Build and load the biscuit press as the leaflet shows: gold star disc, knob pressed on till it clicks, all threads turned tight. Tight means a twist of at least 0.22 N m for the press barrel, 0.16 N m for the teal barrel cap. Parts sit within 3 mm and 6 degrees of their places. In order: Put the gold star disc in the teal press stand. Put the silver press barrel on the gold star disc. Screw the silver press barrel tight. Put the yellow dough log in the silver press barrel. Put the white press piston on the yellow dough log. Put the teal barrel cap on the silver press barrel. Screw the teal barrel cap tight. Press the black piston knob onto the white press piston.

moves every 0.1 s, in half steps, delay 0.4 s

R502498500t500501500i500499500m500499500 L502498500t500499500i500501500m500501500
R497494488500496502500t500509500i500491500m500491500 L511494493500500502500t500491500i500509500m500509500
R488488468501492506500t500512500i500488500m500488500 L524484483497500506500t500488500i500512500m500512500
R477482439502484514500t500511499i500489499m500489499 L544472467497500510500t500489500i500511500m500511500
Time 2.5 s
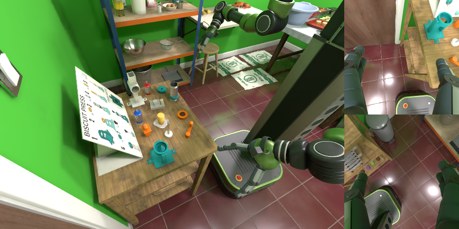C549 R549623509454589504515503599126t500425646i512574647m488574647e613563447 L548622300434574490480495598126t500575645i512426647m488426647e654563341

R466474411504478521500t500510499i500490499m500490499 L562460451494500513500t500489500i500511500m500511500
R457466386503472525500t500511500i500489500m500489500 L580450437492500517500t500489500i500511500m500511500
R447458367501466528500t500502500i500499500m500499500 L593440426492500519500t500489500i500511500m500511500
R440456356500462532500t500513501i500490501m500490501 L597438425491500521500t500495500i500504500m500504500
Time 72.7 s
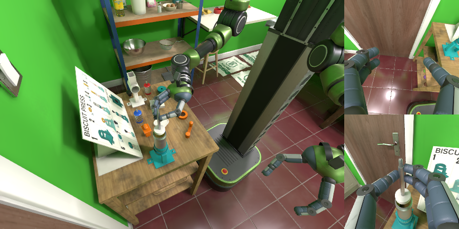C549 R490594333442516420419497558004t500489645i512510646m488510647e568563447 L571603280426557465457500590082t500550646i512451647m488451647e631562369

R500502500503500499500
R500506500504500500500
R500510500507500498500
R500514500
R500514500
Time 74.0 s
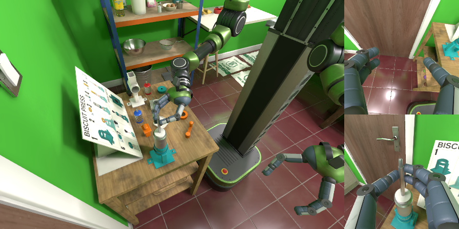C549 R490599333442519421419496558004t500489645i512510646m488510647e567563446 L571603280426557465457500590082t500550646i512451647m488451647e631562369

R501514503
R501514503
R502514501
R502514501
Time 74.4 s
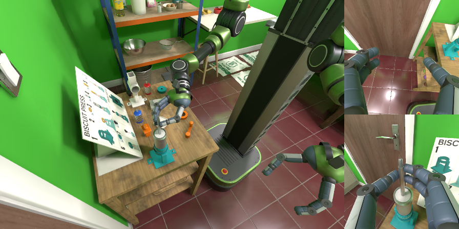C549 R490602333442519421419496558004t500489645i512510646m488510647e566563445 L571603280426557465457500590082t500550646i512451647m488451647e631562369

R502516501
R501514503
R501514503
R501514503
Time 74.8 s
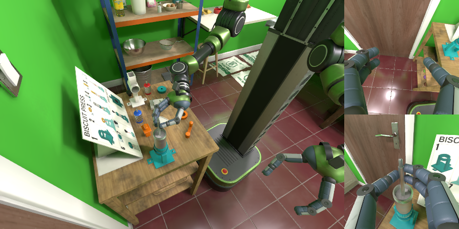C549 R490604333442519421419496558004t500489645i512510646m488510647e566563444 L571603280426557465457500590082t500550646i512451647m488451647e631562369

R501514503
R501514503
R501516503
R500512500
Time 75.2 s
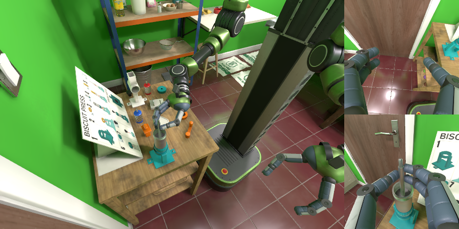C549 R490607333442519421419496558004t500489645i512510646m488510647e565563444 L571603280426557465457500590082t500550646i512451647m488451647e631562369

hold
hold
hold
hold
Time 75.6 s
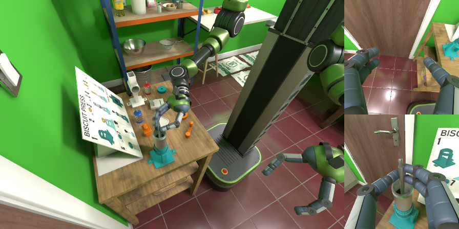C549 R490609333442519421419496558004t500489645i512510646m488510647e564563443 L571603280426557465457500590082t500550646i512451647m488451647e631562369

R503498503t500508497i500492497m500491496
R504494506t500502499i500498499m500497499
R510480519502498501500t500499500i500501500m500501500
R516468536502494505500t500498500i500503500m500503500
R517468570510474519500t500497500i500504500m500504500
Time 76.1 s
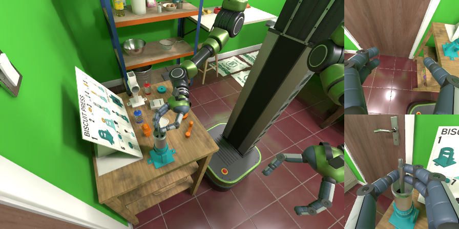C549 R490610332442519421419496558004t500489645i512510646m488510647e564563443 L571603280426557465457500590082t500550646i512451647m488451647e631562369

R513480603522452534500t500496500i500504500m500505500
R502506633532430550500t500488500i500512500m500513499
R493530651540416560500t500481500i500519500m500520499
R485546661543408563500t500475500i500525500m500525499
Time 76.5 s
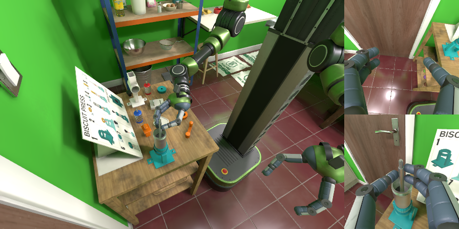C549 R492607335444520420418495557009t500486646i512512647m488512647e566563445 L571603280426557465457500590082t500550646i512451647m488451647e631562369

R483554666546404564500t500473500i500527500m500527500
R481556666546402564500t500482500
R481556666548400565500
R483556665548400565500
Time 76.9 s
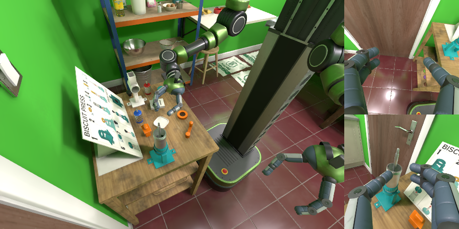C549 R493608354469522407409464522039t500471646i512527647m488527647e568563448 L571603280426557465457500590082t500550646i512451647m488451647e631563369

R484554663548400565500
R486554659548400565500
R486554657548400565500
R487554655548400567500
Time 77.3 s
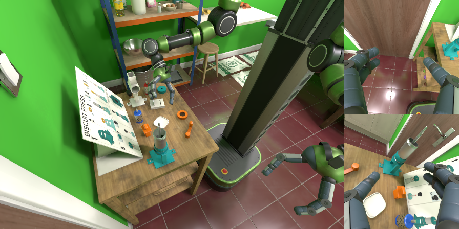C549 R490617379507541409431436466083t500449646i512549647m488549647e557562445 L571603280426557465457500590082t500550646i512451647m488451647e631563369

R487556655548400567500
R489556656549400569500
R490558654547402569500
R491560644546406564500
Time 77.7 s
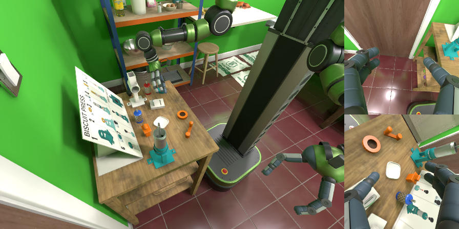C549 R488627404530568433484434427084t500449646i512550647m488550647e552561445 L571603280426557465457500590082t500550646i512451647m488451647e631562369

R493560628542414558500
R497562595534430547500
R500560564523450534500
R500546534515470523500
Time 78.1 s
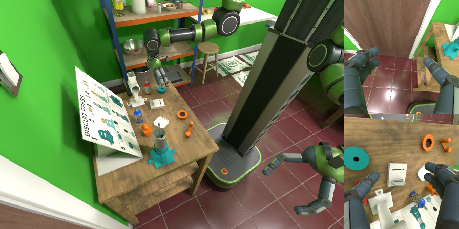C549 R486636428527591468546458421084t500449646i512550647m488550647e561563448 L571603280426557465457500590082t500550646i512451647m488451647e631562369

hold
hold
hold
hold
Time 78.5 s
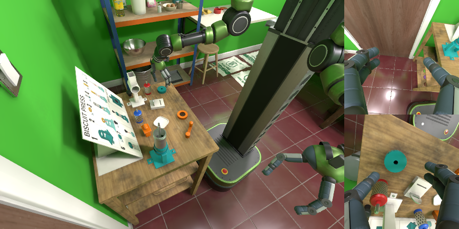C549 R485646444512599491578486439084t500449646i512550647m488550647e574563450 L571603280426557465457500590082t500550646i512451647m488451647e631563369

hold
hold
hold
R501516503t500504500i500495500m500496500
